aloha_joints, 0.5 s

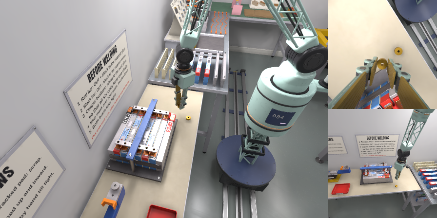R joints 76 41 127 1 12 -33, 180 -581 107, 0 0 -100, 69 72 0, 29. Torso joints 224. Camera 1043 -472 904, -70 -17 -70, -24 97 0
[1.319, 0.710, 2.221, 0.013, 0.209, -0.569, 0.16, 0.224]

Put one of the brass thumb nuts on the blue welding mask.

[1.309, 0.630, 2.120, 0.004, 0.380, -1.059, 0.00, 0.224]
